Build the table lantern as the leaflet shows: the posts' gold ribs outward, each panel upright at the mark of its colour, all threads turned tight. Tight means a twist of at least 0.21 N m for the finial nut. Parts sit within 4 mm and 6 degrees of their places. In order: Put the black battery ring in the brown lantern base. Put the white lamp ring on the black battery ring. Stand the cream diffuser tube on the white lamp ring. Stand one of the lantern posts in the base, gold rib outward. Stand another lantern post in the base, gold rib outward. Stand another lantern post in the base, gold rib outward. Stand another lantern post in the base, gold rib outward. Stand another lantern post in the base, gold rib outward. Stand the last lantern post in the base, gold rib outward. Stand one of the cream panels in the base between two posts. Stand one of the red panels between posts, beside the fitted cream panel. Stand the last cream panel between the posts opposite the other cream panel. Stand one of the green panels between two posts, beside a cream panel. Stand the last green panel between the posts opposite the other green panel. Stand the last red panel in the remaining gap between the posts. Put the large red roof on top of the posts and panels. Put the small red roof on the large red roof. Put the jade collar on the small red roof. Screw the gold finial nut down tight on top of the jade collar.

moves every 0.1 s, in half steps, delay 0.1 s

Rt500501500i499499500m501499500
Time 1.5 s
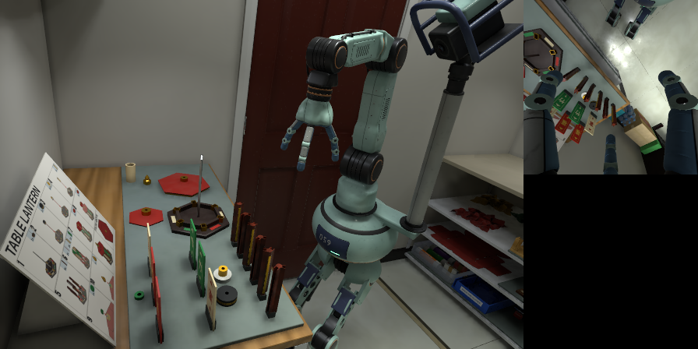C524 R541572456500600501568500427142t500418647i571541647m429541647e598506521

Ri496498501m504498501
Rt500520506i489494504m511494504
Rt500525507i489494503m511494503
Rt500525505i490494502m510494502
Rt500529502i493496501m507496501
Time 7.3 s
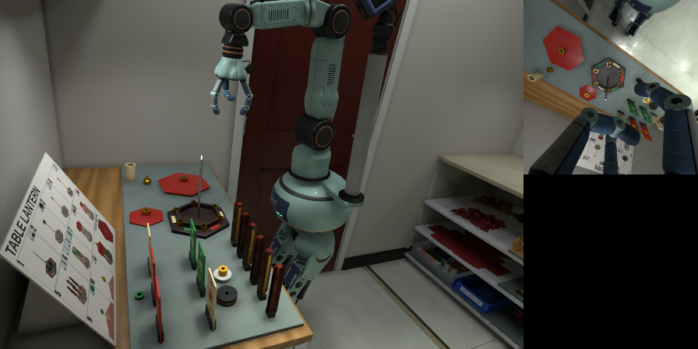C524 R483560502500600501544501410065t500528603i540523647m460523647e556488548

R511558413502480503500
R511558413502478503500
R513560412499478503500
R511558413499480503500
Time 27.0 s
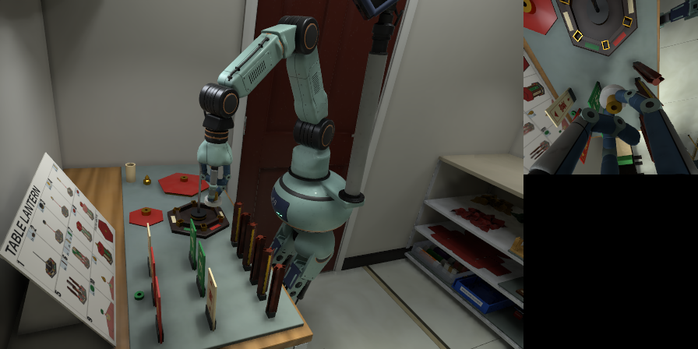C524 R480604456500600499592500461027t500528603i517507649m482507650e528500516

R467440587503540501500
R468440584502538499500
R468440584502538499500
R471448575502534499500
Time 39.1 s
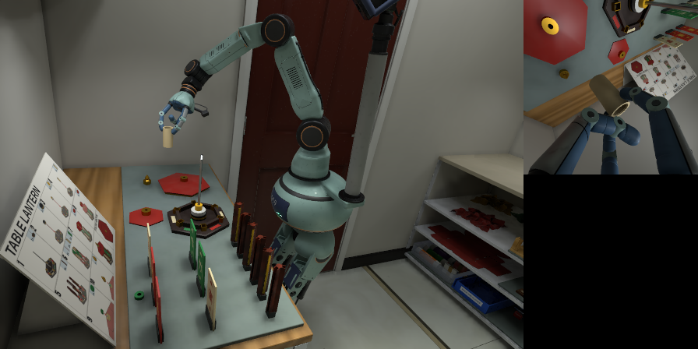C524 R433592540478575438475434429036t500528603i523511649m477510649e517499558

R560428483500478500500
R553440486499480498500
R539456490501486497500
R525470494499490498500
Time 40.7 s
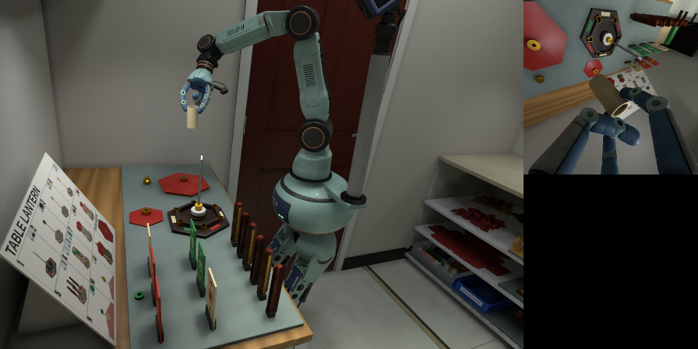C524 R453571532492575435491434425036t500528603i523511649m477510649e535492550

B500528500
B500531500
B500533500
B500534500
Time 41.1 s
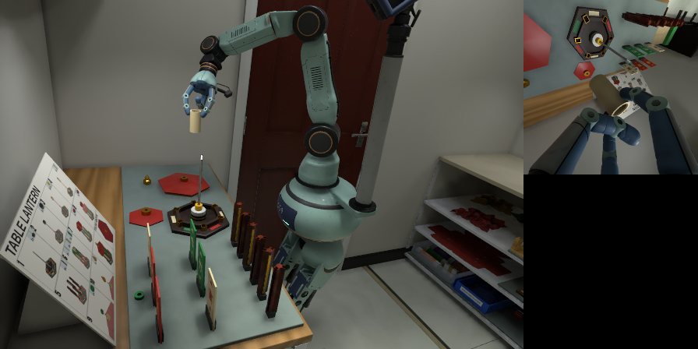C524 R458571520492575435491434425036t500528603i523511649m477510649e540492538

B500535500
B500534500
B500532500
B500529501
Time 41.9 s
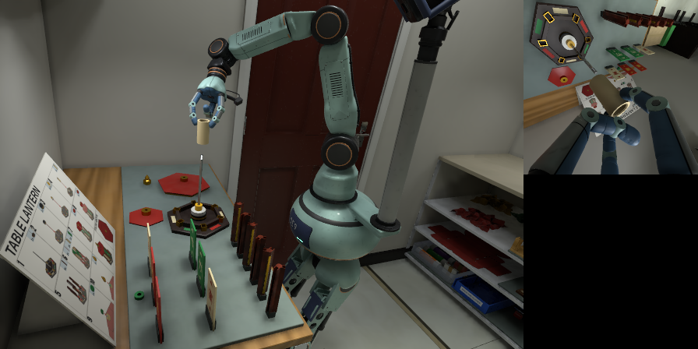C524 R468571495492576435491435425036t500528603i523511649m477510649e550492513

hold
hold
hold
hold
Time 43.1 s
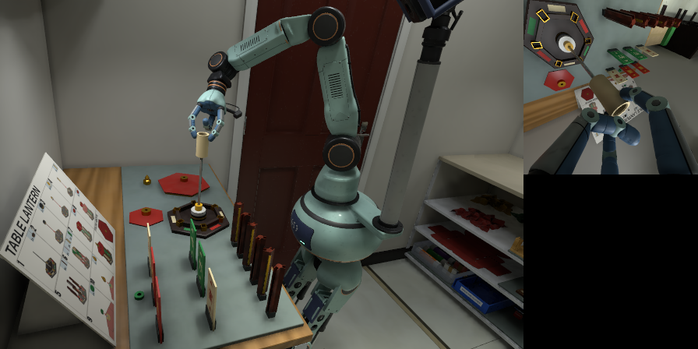C524 R468581492491575434492434426036t500528603i523511649m477510649e548493512

R501546502
R500568500
R500584500
R500590500
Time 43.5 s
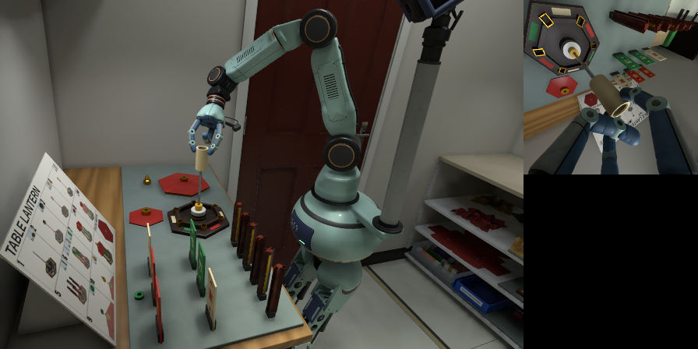C524 R468593492491575434492433426036t500528603i523511649m477510649e542495513

R500592500
R500590500
R501586502
R501566502
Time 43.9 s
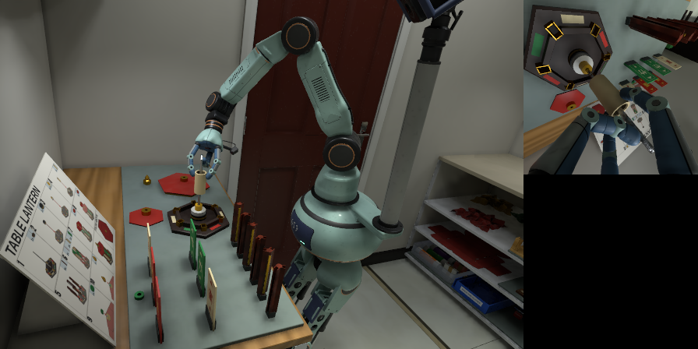C524 R468614492491574434492433426036t500528603i523511649m477510649e530501516

R501552502
R500538500
R500530500
R500522500
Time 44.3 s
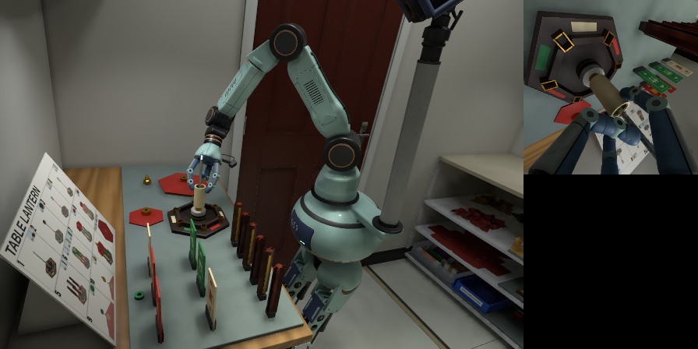C524 R468625493491575434492433426036t500528603i523511649m477510649e523507518

R500516500
hold
hold
hold
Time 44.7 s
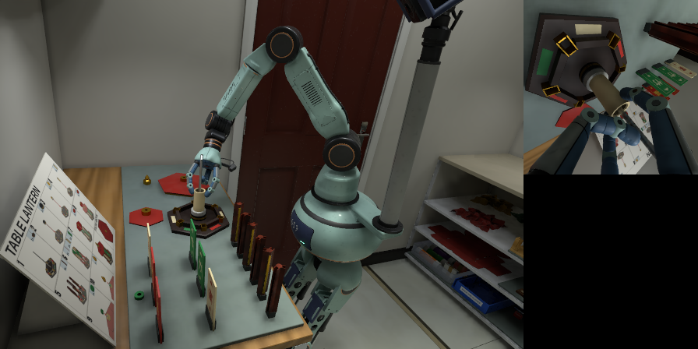C524 R468627493491575434492433426036t500528603i523511649m477510649e520509519

hold
Ri509505500m492505500
hold
hold
Ri507505500m493505500
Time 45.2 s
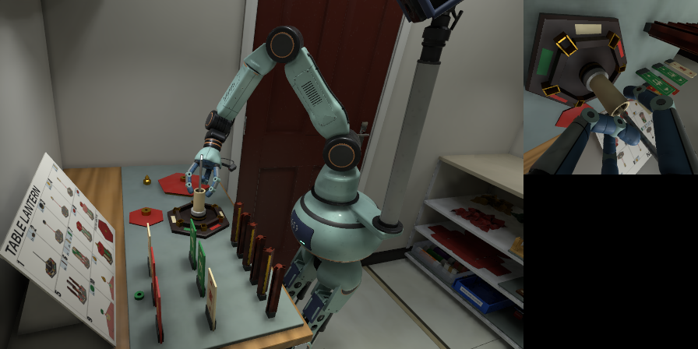C524 R468627493491575434492434426046t500528603i530514649m471514649e520508519

Ri506505499m494505499
Ri505505498m495505498
Rm496505498
Ri502502499m497503499
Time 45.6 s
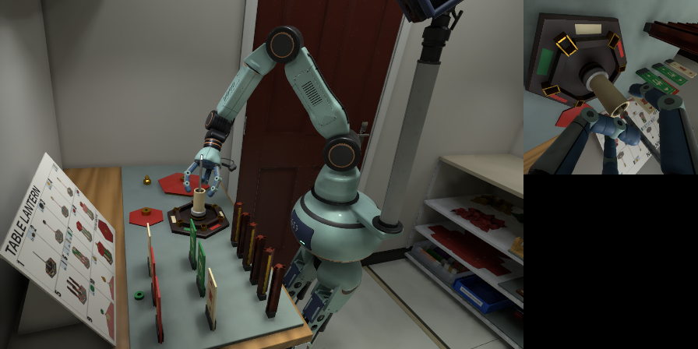C524 R468627493491575434492434426057t500528603i536520648m465519647e520508519

hold
hold
R503482508t500489518i494497499m506497500
R504462518t500450544i488494500m511494500
R512446538503498501500t500451540i489494500m511494500
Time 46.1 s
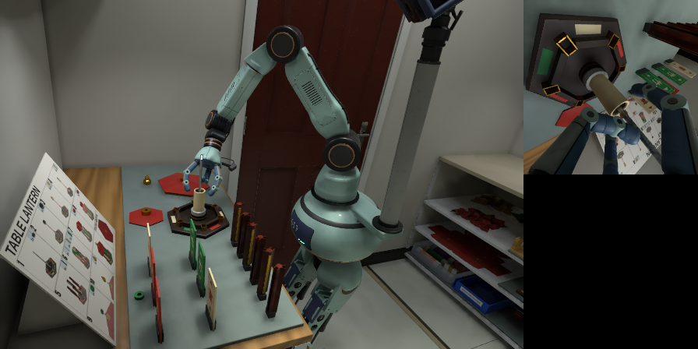C524 R468626493491575434492434426057t500526607i536520647m464521647e521508519

R526444552504496500500i489494500m511494500
R557460542511492498500i491495500m509495500
R586478517520486497500
R593484479531478500500
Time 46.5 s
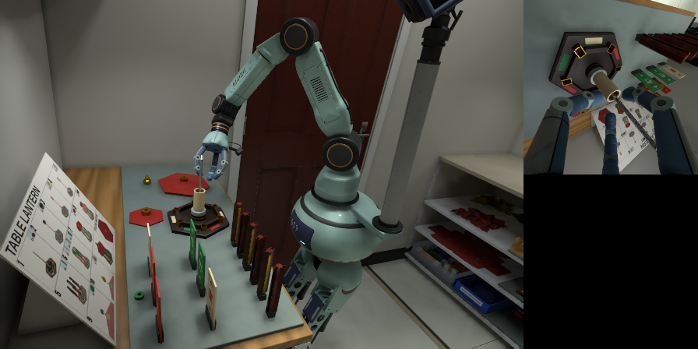C524 R475615503493578437494437423034t500478647i523513647m477513647e532501519

R586486446539474502500
R567488418540472503500
R546488400540472503500
R530488394541472505500
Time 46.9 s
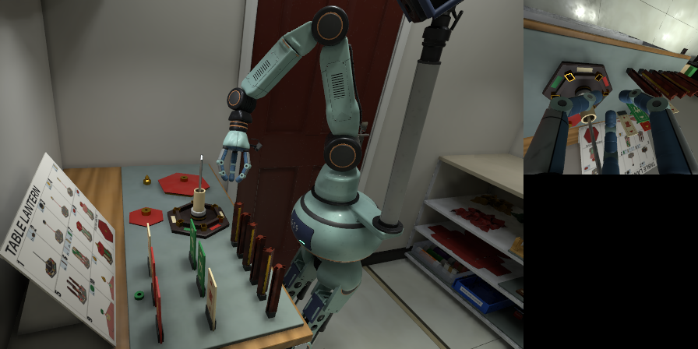C524 R494612493500591459510459409029t500477647i519511647m480511647e551492508

R523488394536474505500
R517490402531478504500
R515490418527482505500
R511494441518486503500
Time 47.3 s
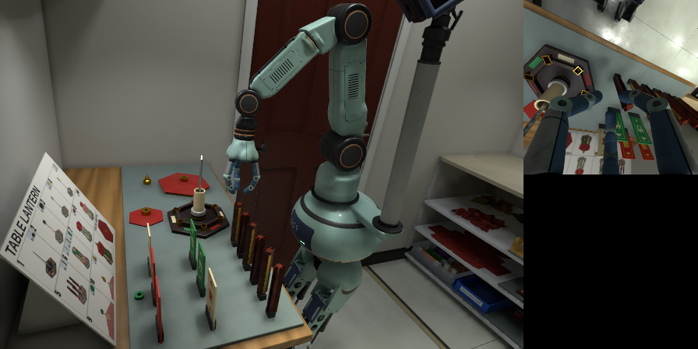C524 R499610472502599488529488405029t500477647i519511647m480511647e559490501

R508498460510490501500
R505498473507494500500
R503498486506496501500
R502500492
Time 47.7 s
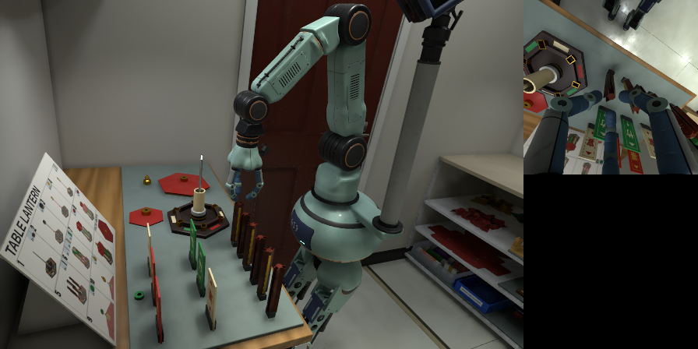C524 R501609462500600499537499407029t500477647i519511647m480511647e558491497

R501500497
hold
hold
R498516501
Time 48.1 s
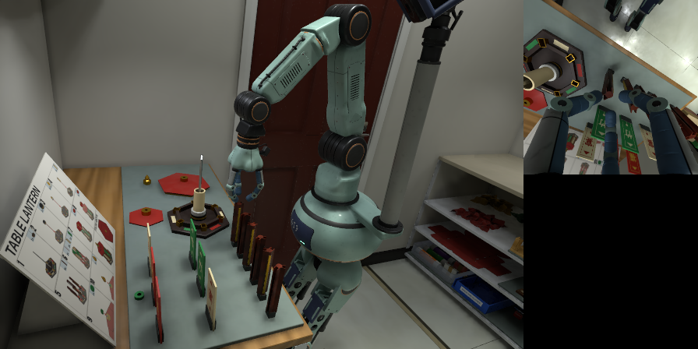C524 R501609461500600500538500408029t500477647i519511647m480511647e558491497

R498532501
R498534501
R498528501
R498520501
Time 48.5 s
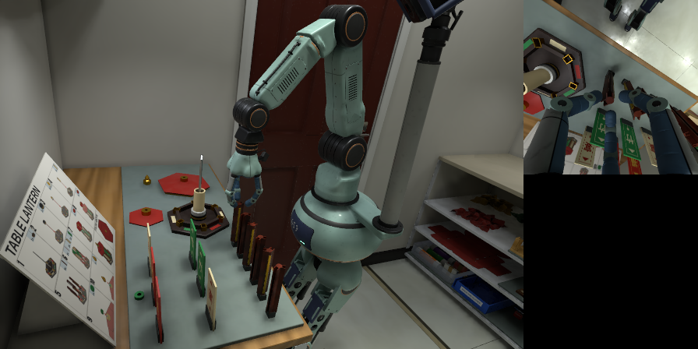C524 R501614461500600500538500408029t500477647i519511647m480511647e554492495

R498514501
R500506500
hold
hold
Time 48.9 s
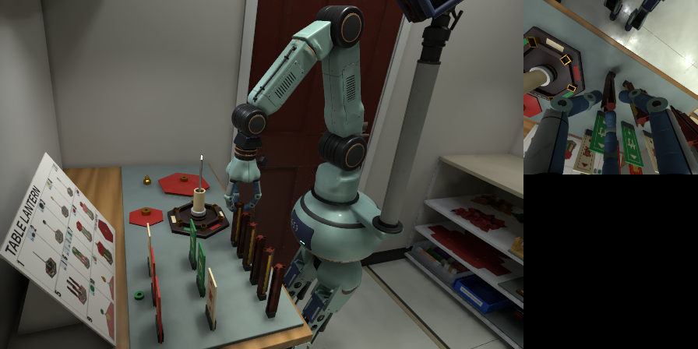C524 R501618461500600500538500408029t500477647i519511647m480511647e552493494

Rt500506500i495497500m505497500
hold
Rt500506500i494497500m505497500
Rt500506499i494497499m505497499
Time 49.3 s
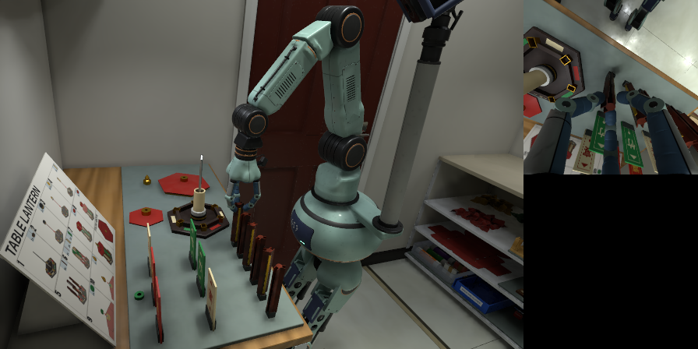C524 R501618461500600500538500408020t500482647i516509647m484509647e552492494

Rt500506500i494497500m505497500
Rt500505500i495497500m505497500
Rt500503498i495496497m504498498
R500502500t500510493i486491490m513492491
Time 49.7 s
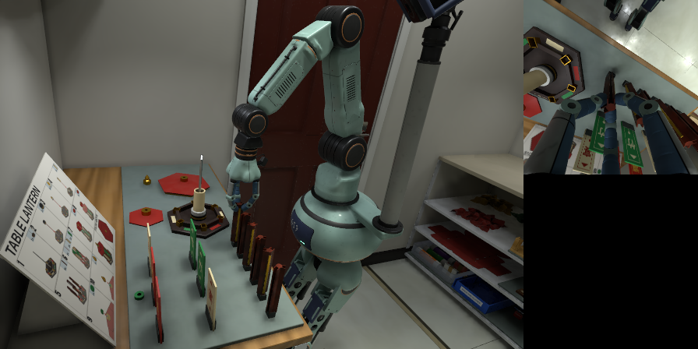C524 R501617461500600500538500408012t500487648i512507648m488507648e552492494

Rt500517489i478487483m521488484
Rt500519489i477486483m522487484
R500496500i478487484m521488485
R500482500
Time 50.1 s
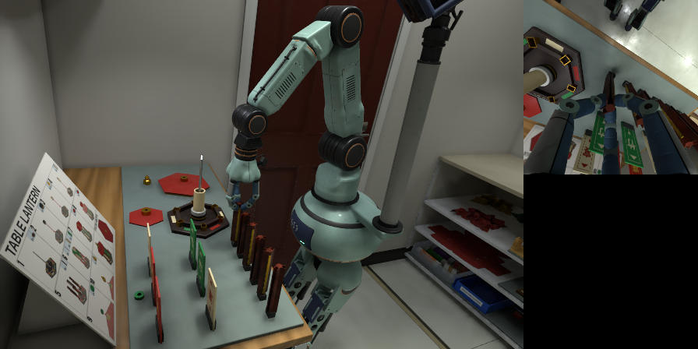C524 R501618461500600500538500408008t500487646i510506646m489506645e552493494

R497466502i479486484
R478456509
R456456520
R433474528
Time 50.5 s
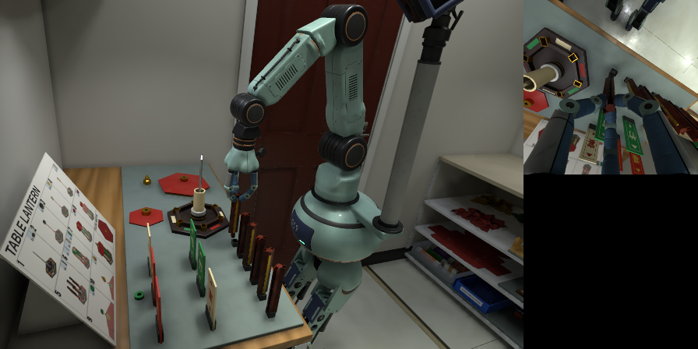C524 R497610463500600500538500408008t500487646i510506646m489506645e555491496

R419492532
R428502531
R440502526
R460500518
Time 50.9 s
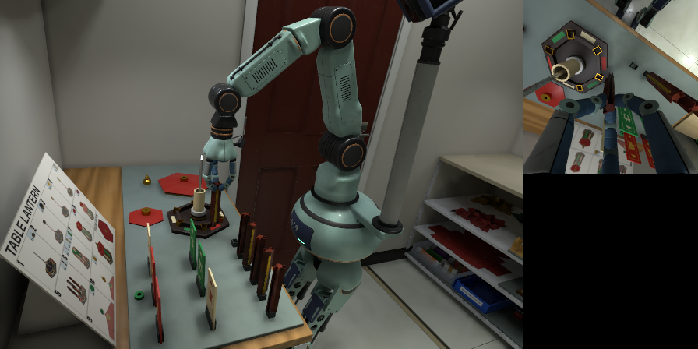C524 R481608470500600500538500408008t500487646i510506646m489506645e548494496

R472500513
R481500507
R487502506
hold
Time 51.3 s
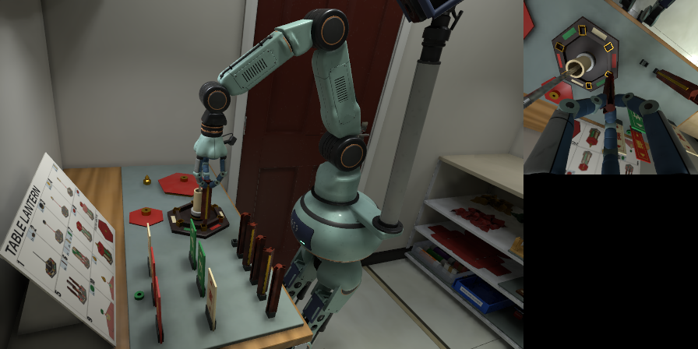C524 R476608472500600500538500408008t500487646i510506646m489506645e543495495

R498500501
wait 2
R500502500
R500506500i480485484
R500510500502498499500
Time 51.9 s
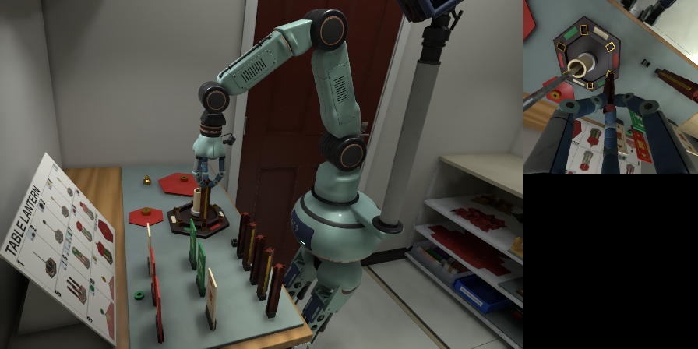C524 R475608472500600500538500408008t500487646i510506646m489506645e543496495

R498512501
R497512499
R500510500
R500510500
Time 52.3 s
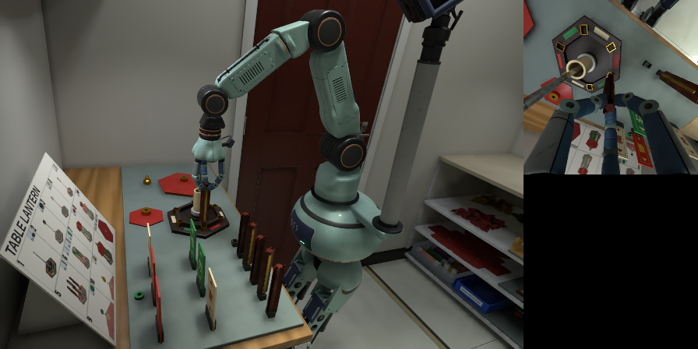C524 R475611472500600501539501408008t500487646i510506646m489506645e541496495

R500510500
R500512500
R500512500500498500500
R500510500m520487486
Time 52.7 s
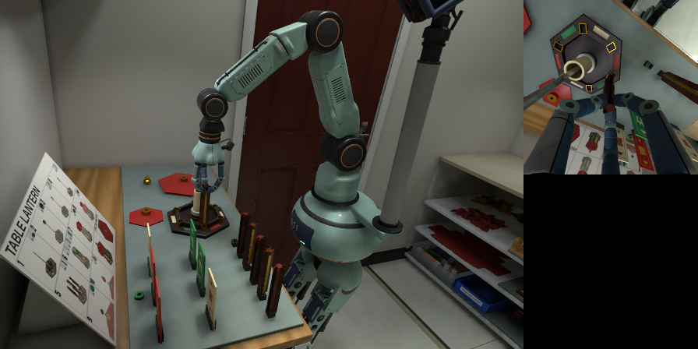C524 R475613472500600501539501408008t500487646i510506646m489506645e540497494

R500510500
R500508500
R500500500
hold
